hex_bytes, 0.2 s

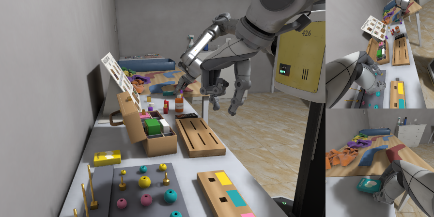R 63 330 1336, -59 81 7, 15 3 99, 20, tips 14 25 134, 16 76 135, 7 47 72, -11 44 64. L 126 150 468, 0 100 -1, 62 0 -78, 13, tips 15 -30 134, 16 -71 136, 7 -47 79, -11 -43 71. Base. Camera 354, -1 31 95, 100 3 0

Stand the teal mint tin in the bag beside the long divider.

8537F3785800800800F288008008008008008008008007E88008087E7800800800800800800DFC800800800800800800800800800800800800800800800
